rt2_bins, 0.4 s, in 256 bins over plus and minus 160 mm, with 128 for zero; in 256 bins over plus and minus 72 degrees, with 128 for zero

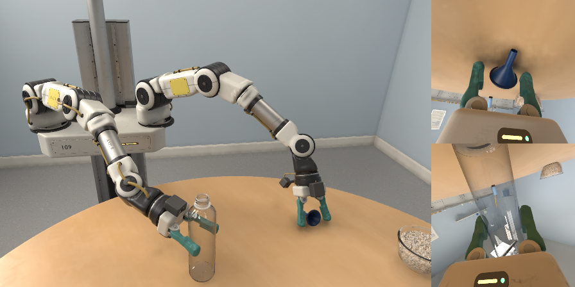R 653 274 101, 62 74 -26, -76 64 0, 56. L 539 582 20, 49 8 -87, -16 99 0, 62. Camera 1138 210 549, -89 16 -43, 17 99 2

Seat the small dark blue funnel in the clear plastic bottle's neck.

0 128 128 128 128 128 128 57 129 128 128 128 128 128 116
